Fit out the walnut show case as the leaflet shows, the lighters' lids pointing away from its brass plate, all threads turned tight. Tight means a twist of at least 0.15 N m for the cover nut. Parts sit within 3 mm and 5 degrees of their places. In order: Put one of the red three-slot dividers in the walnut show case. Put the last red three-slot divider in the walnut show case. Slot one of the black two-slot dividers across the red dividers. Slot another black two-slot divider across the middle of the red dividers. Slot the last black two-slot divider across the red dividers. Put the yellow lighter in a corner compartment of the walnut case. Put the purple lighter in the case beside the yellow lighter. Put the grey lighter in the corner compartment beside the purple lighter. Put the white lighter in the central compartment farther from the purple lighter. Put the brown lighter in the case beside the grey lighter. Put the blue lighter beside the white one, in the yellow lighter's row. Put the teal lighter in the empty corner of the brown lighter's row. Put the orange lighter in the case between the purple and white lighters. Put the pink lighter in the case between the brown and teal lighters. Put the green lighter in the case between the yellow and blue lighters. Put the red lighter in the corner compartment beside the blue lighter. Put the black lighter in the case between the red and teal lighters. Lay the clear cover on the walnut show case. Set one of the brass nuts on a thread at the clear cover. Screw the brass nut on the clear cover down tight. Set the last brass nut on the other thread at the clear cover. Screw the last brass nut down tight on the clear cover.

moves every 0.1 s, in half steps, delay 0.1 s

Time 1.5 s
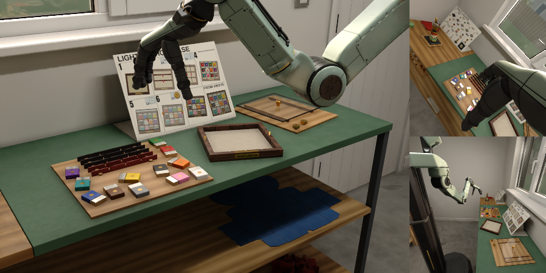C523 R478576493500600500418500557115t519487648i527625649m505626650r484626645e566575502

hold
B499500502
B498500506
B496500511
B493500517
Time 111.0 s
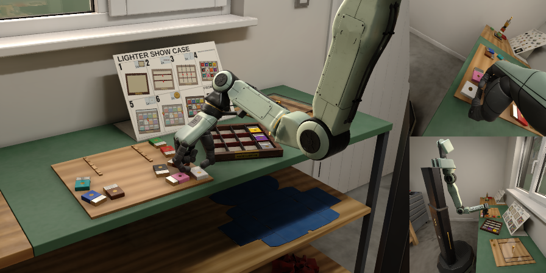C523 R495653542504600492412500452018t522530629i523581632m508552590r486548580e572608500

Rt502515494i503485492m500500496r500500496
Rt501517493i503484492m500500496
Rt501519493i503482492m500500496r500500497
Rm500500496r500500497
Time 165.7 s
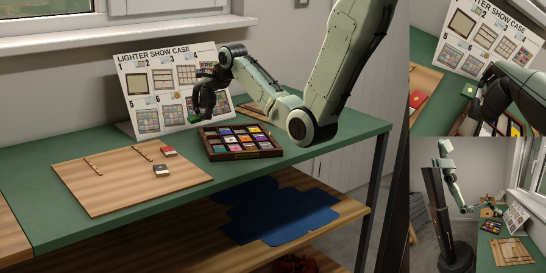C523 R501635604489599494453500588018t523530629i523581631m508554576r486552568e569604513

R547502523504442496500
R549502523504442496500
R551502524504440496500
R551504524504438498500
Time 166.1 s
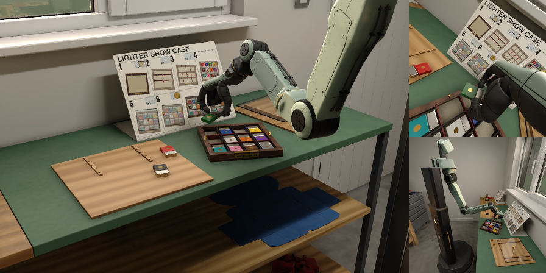C523 R512636609495600493420500559018t523530629i523581631m508554576r486552568e571602522

R553504524504436498500
R557508524506434497500
R555510526506434497500
R551514522504440498500
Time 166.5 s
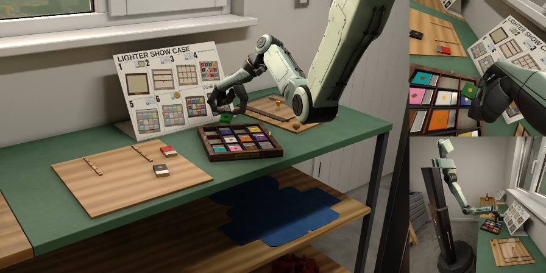C523 R526638615500600497400500508018t523530629i523581631m508554576r486552568e574595537

R542518517504450500500
R525526511502470500500
R511526505500488498500
R502514500
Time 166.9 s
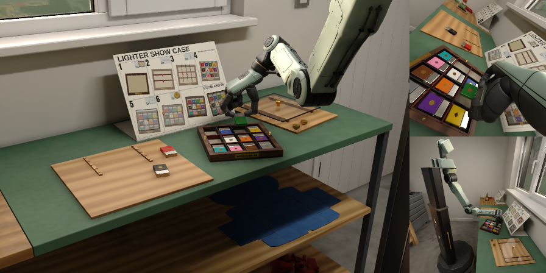C523 R532642618500600498401500483018t523530629i523581631m508554576r486552568e575590544

R500504498
R500500500502500500500
R500500500
hold
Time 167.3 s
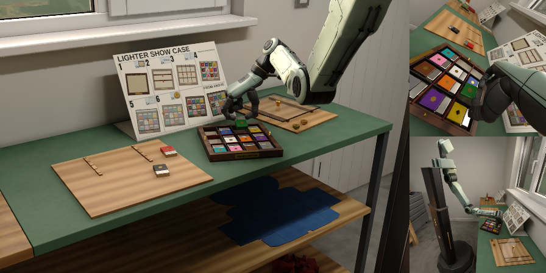C523 R532644618501600499402500482018t523530629i523581631m508554576r486552568e575590544

R500504500
R498518502498500498500
R496530502496500496500
R498528502
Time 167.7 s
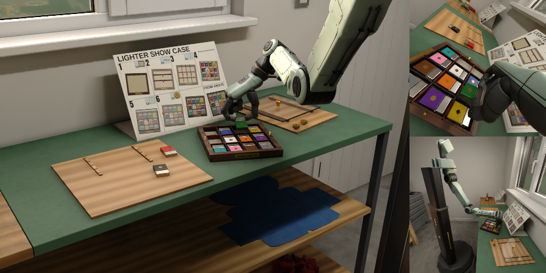C523 R532646618502600498402501482018t523530629i523581631m508554576r486552568e574589545

R500520500
R500512500
R500508500t501513495i502488495
R500504500t500503499i500497499
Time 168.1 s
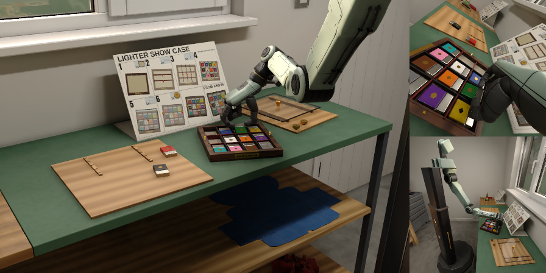C523 R532651618502600497402502482018t523530629i523581631m508554576r486552568e574589546

R500504500t500499500i500501500
hold
Rt500498500i500502500
Rt500497500i499504500m500499503r500499503
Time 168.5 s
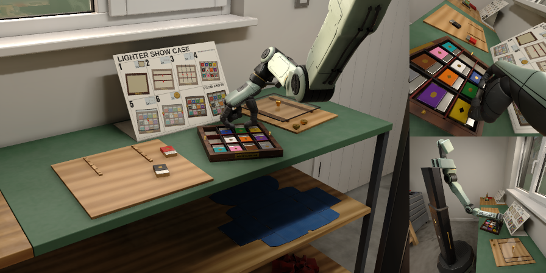C523 R532651618502600497402502482020t523529629i523582631m508554576r486552568e574589546

Ri499504500m500499508r500498506
Rm500498509r500499506
Rt500500499i500501499m500499508r500499506
Rm500500505r500498505
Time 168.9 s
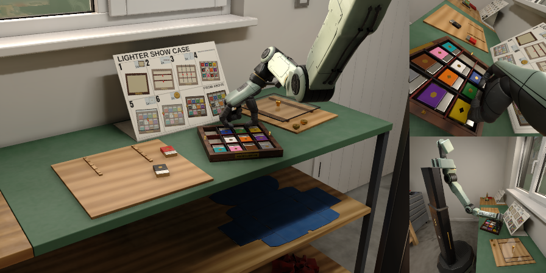C523 R532651618502600497402502482023t523526629i523585631m508552584r486551573e574589546

Rr500498504
Rm500500502r500499503
Rm500500502
hold
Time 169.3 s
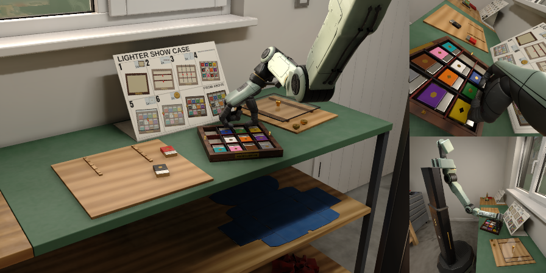C523 R532651618502600497402502482023t523527628i523585630m508552589r487549579e574589546

Rr500500501
R500492498
R498468498
R487448489
R456444469498496500500
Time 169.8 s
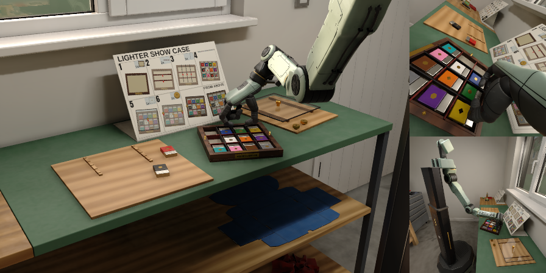C523 R531647618502600497402502482023t523527628i523585630m508552589r487549580e574590545

R425456446496492500500
R408472436496490500500
R404486433496488500500
R403494431496488500500
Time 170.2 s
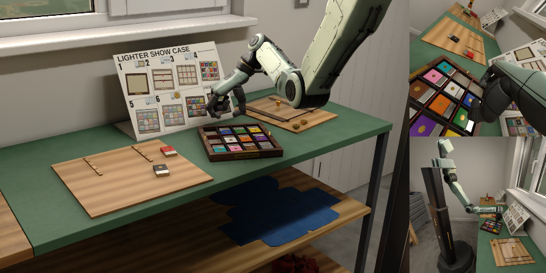C523 R515638606502600496403501476023t523527628i523585630m508552589r487549580e566592539

R403498431496490500500
R403502431498490500500
R403504431498490500500
R403508431496488502500
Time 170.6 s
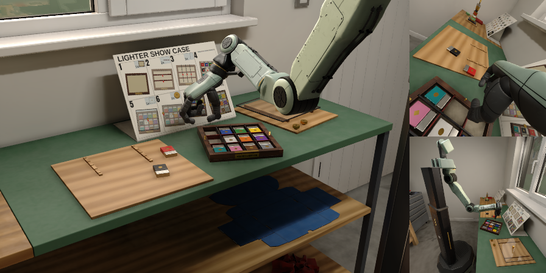C523 R493638591504600494405502468023t523527628i523585630m508552589r487549580e557593533

R408514436496490502500
R423524446496492500500
R443530460498494502500
R470532481
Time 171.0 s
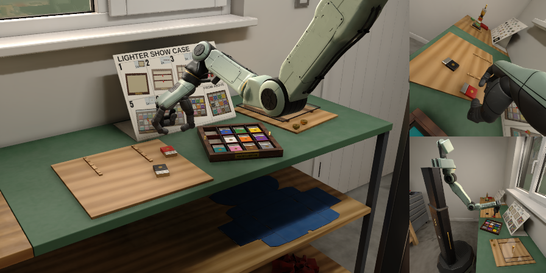C523 R475642578505600492408501461023t523527628i523585630m508552589r487549580e550592530

R493530495
R502516500
R502504502
R500500502500500500500
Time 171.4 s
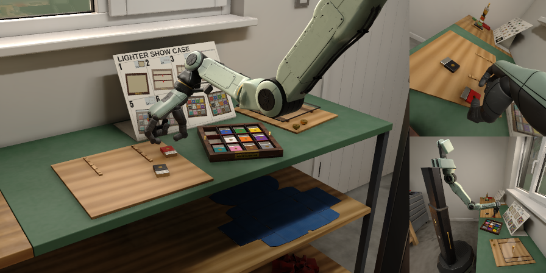C523 R473647576503600492408500461023t523527628i523585630m508552589r487549580e550593530

hold
hold
R507506489
R512514479
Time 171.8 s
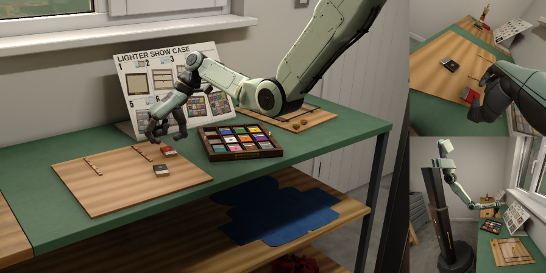C523 R473647576503600492408500461023t523527628i523585630m508552589r487549580e550593529

R509518477
R506516483
R503516492
R502518498
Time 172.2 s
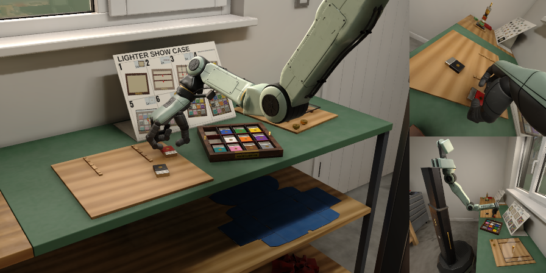C523 R475651572503600492408500461023t523527628i523585630m508552589r487549580e552595526

R500514500
R500508500
hold
hold
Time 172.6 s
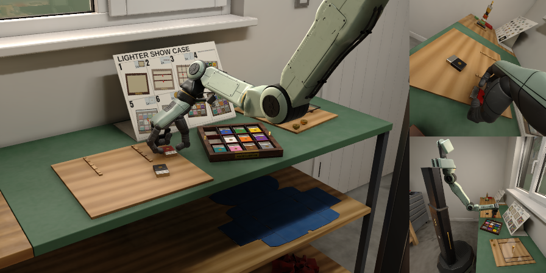C523 R475653572504600492408500461023t523527628i523585630m508552589r487549580e552595526

Rt500502500i500499500
Rt499505500i500495500
hold
Rt500504500i501495500
Rt500498500i500499500
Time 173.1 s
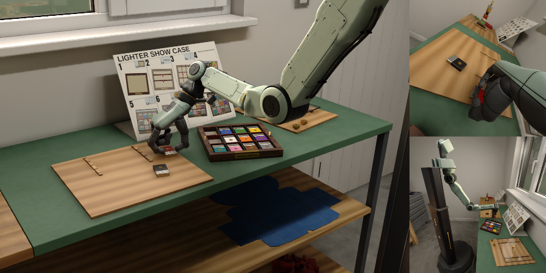C523 R475653572503600492408500461018t522530629i523582631m508552589r487549580e552595526

Rt501504498i501494498m500500498r500500498
Rt501511496i502488495m500500496r500500496
Rt502517494i503484493
Rm500500496r500500496
Rt501518493i503482492m500500496r500500497
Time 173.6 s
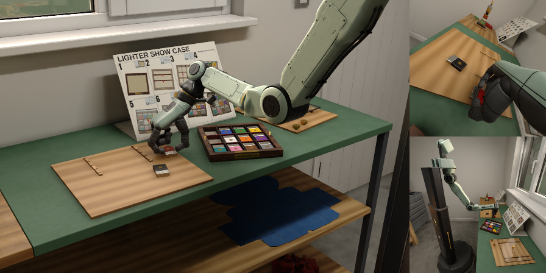C523 R475653572504600492408500461018t522530629i523581630m508552586r487549576e552595526

Rm500500496r500500497
Rm500500496r500501497
Rm500500496r500501497
R500496500
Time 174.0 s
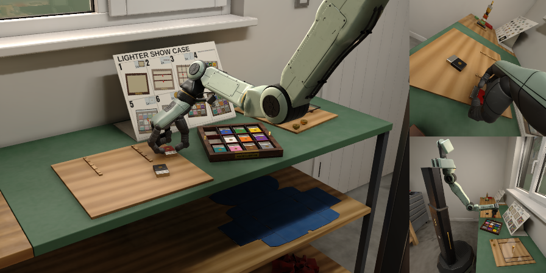C523 R475653572504600492408500461018t522530629i523581631m508552581r487549572e552595526

R500472500m500500497r500501497
R502444504500508500500
R512428515498534500500m500501498r500501498
R523432528494562499500
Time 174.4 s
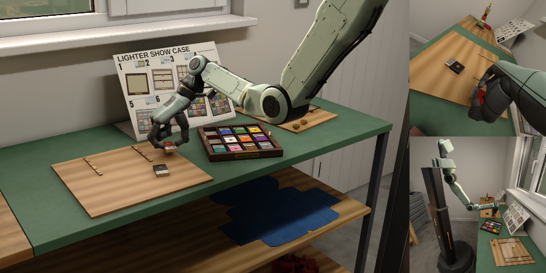C523 R475645572503600492406500466018t522530629i523581631m508553577r486551569e554597524

R528454533492576499500
R528478537492580501500m500501499r500501499
R528490537494582501500
R530494535494582503500
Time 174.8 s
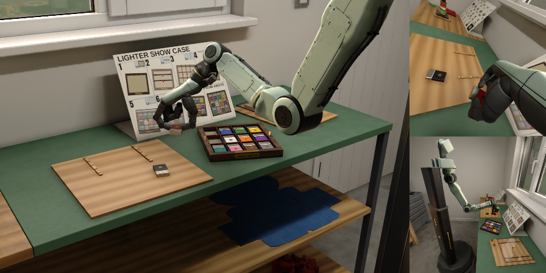C523 R481636580497599486403500523019t522530629i523581631m508554576r486551568e563602516

R528496533494580503500
R528496531496576502500
R526496529498572504500
R526500529498572504500
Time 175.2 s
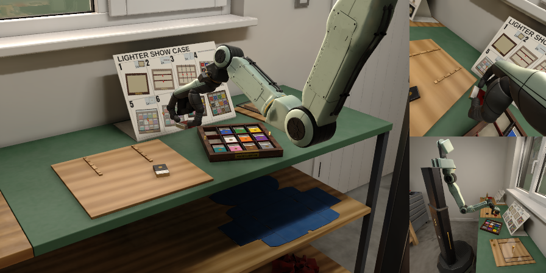C523 R487635587484598487437500578019t522530629i523581631m508554576r486552567e568606508

R526500529498572504500
R525500527499570506500
R525500527501570506500
R523502528500570504500
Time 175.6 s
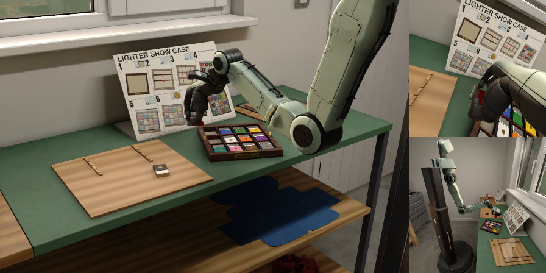C523 R492635593475597495480500598019t522530630i523581631m508554576r486552567e569607504

R523504526500570504500
R523506526500570504500
R521506526502572504500
R521504528504574504500
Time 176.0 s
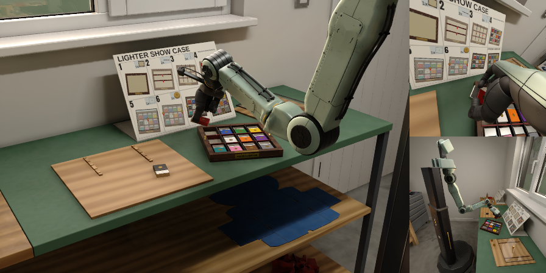C523 R498636601472595512539500592019t522530630i523581631m508554576r486552567e564605505

R522506530504576504500
R522508530504578504500
R524510531504580504500
R522512530504578502500
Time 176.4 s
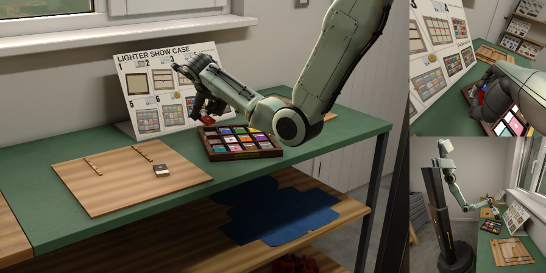C523 R504637608480593530584501555019t522530630i523581631m508554576r486552567e554601513

R517516526504570500500
R512522519504550500500
R507528509502526500500
R504522502500510498500
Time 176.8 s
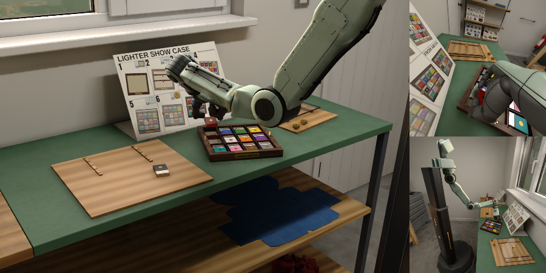C523 R507641612492592538598500520019t522530630i523581631m508554576r486552567e545594522

R500508500
R500502498498500500500
R500500500
hold
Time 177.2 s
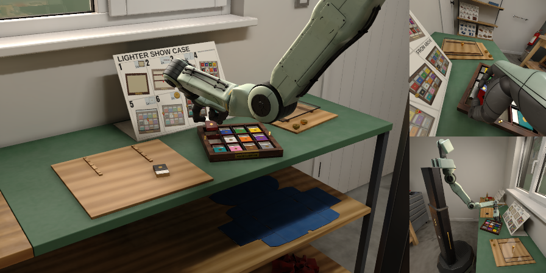C523 R507643612493592537598500518019t522530630i523581631m508554576r486552567e544593523

R500508498
R502524496500498502500
R502530496
R500524498500498500500
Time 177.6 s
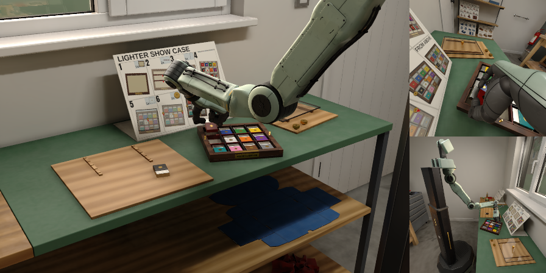C523 R507647612492592537598501519019t522530630i523581631m508554576r486552567e545594522

R500516500
R500512500i503483493
R500508500t500509497i501492497
Rt500499500i500499500
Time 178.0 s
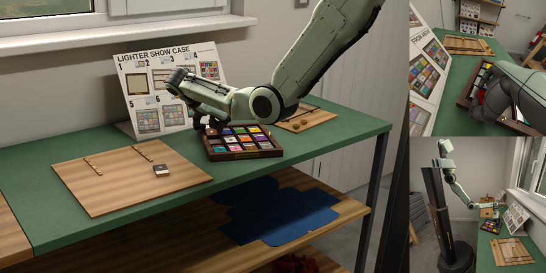C523 R507650612492593537598500519019t522530629i523581631m508554576r486552567e545594522

Ri500501500
hold
Rt500498500i500502500
Rt500497500i499504500m500499506r500498505
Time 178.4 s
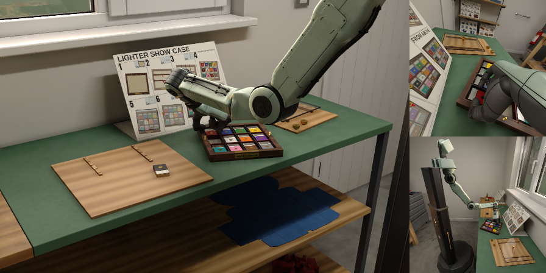C523 R507651612492593537598501519020t522529630i523582631m508554576r486552567e545594522

Rt500498499m500498509r500499506
Ri499503499m500499510r500499506
Rm500500507r500499506
Rm500500505r500499506
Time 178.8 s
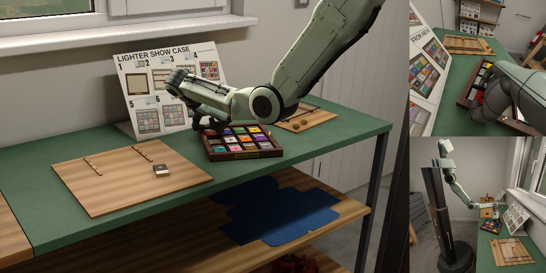C523 R507651612492593537598501519023t522527629i522585630m508552585r486550574e545594522

Rr500498505
Rm500500502r500499503
hold
hold
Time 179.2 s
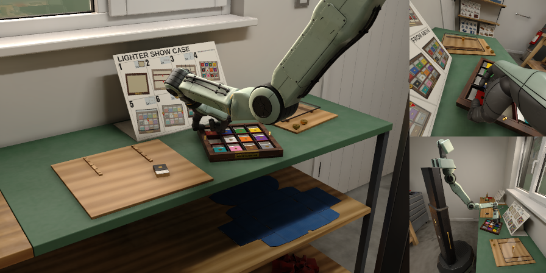C523 R507651612492593537598501519024t522527629i522586630m508553589r487548580e545594522

hold
R500488500e500488500
R500472500e500472500
R500458500e500460500
R500450500e500458500
